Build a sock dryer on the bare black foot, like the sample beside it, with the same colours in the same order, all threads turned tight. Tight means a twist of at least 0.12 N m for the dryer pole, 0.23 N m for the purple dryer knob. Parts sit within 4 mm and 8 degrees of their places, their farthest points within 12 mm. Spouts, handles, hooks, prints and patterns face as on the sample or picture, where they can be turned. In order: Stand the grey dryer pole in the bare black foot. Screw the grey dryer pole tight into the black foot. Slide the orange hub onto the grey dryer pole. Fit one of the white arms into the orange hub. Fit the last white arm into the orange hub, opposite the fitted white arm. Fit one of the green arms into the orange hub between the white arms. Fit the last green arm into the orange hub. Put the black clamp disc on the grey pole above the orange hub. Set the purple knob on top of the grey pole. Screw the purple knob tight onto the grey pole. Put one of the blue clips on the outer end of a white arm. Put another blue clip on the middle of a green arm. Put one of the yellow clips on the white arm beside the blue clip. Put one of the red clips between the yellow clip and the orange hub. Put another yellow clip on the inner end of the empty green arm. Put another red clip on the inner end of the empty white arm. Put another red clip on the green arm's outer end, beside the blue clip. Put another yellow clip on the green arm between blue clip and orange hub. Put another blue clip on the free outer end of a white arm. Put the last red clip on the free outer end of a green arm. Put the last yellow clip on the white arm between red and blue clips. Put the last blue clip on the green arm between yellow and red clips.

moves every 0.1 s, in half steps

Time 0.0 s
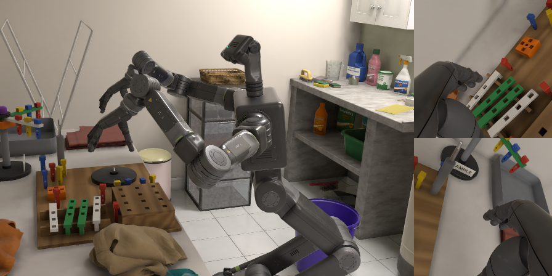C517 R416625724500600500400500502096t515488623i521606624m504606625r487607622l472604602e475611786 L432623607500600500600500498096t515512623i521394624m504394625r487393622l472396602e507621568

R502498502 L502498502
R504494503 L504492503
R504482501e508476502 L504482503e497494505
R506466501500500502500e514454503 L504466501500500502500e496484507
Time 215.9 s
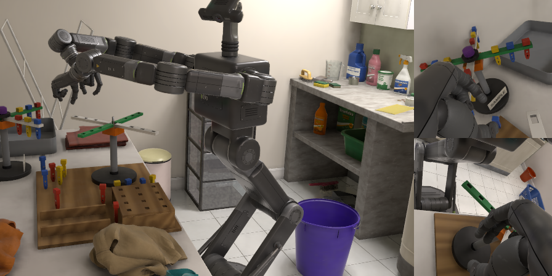C517 R389607724504600497597495476030t515524624i523569625m506569625r490540566l479539560e415571781 L376607687492593536598515483018t515476625i515430626m506456574r490460566l478461559e476573633

hold
R493496505500518500500 L516504483498486498500t500503500i500497500
R484492509502538500500 L530512463497468493500t500508500i500492500
R475488511504558501500 L547520440496450491500t500513500i500487500
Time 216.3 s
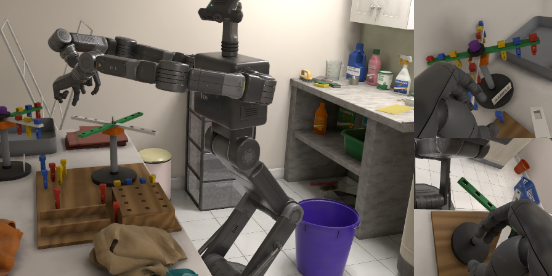C517 R387606725504600497593495464030t515524624i523569625m506569625r490540566l479539560e415571783 L378608683491593534599513493023t515479625i515427626m506456574r490460566l478461559e478570629

R469488512504572501500 L557524428496440489500t500516500i500484500
R462488517504582499500e518498551 L567528413498430489500t500513500i500488500e545444458
R457488520504590499500e525496558 L574530405498420489500e542456464
R455488519504596501500e528498561 L581528400499416494500e542462466
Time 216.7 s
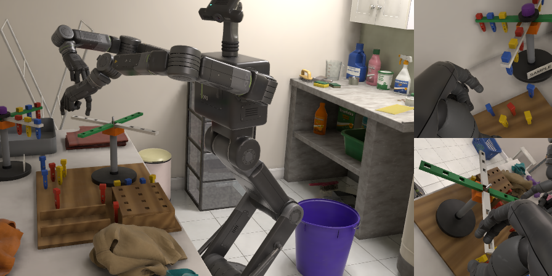C517 R381605728504600499567497426030t515524624i523569625m506569625r490540566l479539560e419571792 L389613669484595527595507532046t515495625i515411626m506456574r490460566l478461559e487558619

R455490519504598503500e530502561 L588524399499416496500e539466471
R455492519504598503500e531502557 L594516401500420500500e540470471
R455496519502596500500e530502551 L600510402501424504500e543476470
R456498518502596502500 L605504407500432508500e548480465
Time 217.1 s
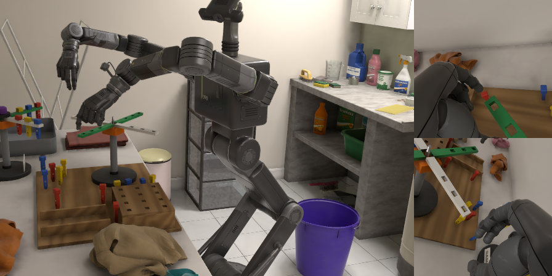C517 R370603732502600499496499400030t515524624i523569625m506569625r490540566l479539560e425571803 L408618646471595514558506581049t515497625i515410626m506456574r490460566l478461559e497552612

R454498517502598502500 L610496412500438512500e555480462
R456498518504598503500 L612498421501446515500e557486461
R458500518504596503500 L616512430501450516500e558498457
R462500515502580502500 L617532438501456516500e549534449
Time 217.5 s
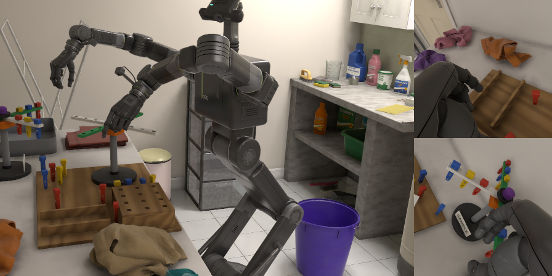C517 R360604736501600500434501425030t515524624i523569625m506569625r490540566l479539560e429570808 L430619629458591500521510597049t515497625i515410626m506456574r490460566l478461559e509549603

R471502511502560502500 L615552448503462517500e547570438
R485500505502538502500 L611568455503466517500e543586439
R496498501 L608578463503468517500e539598447
R500496502500504500500e500500500 L600584471503472515500e545626450
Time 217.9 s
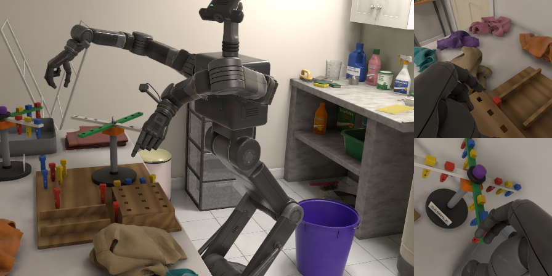C517 R356604738500600500415500448030t515524624i523569625m506569625r490540566l479539560e429569808 L449629620449586491499509600049t515497625i515410626m506456574r490460566l478461559e518565591

Re498504500 L595588476503476513500e563660452
L592588478503478513500e582672468
R504498499 L592590478503480515500e599658485
L589590481503482515500e610636502
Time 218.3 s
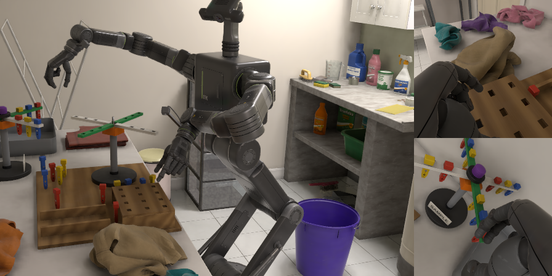C517 R355604738500600500415500448030t515524624i523569625m506569625r490540566l479539560e429569808 L467647615443581485482506598049t515497625i515410626m506456574r490460566l478461559e534597584

L583586482503482515500e616614513
L571576484503484513500e608588522
L544564486502490511500e575562521
L517546489501494506500e540538516
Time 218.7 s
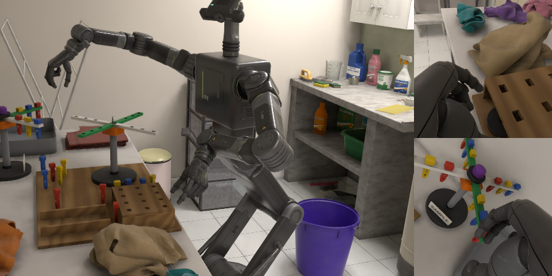C517 R356604738500600500415500448030t515524624i523569625m506569625r490540566l479539560e429569808 L483665610437575479469501595049t515497625i515410626m506456574r490460566l478461559e554616587

L499526494
hold
hold
hold
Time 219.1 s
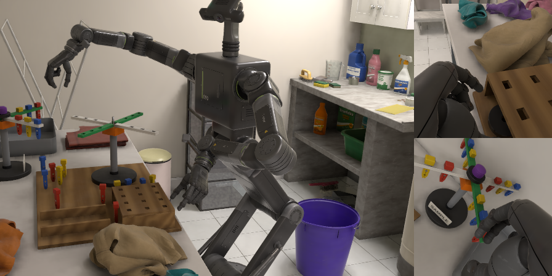C517 R356604738500600500415500448030t515524624i523569625m506569625r490540566l479539560e429569808 L483668610436574478468500595049t515497625i515410626m506456574r490460566l478461559e556618589

hold
hold
hold
R500498498 L498500500
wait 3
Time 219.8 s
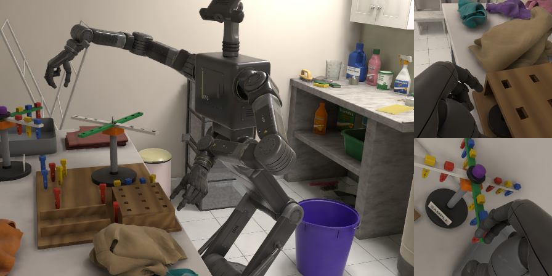C517 R355604738500600500415500448030t515524624i523569625m506569625r490540566l479539560e429569808 L483668610437574479468500595049t515497625i515410626m506456574r490460566l478461559e555618589

L490514498e501516506
L479528494e500528512
L471538490502502500500e499532516
L470538488e499530516
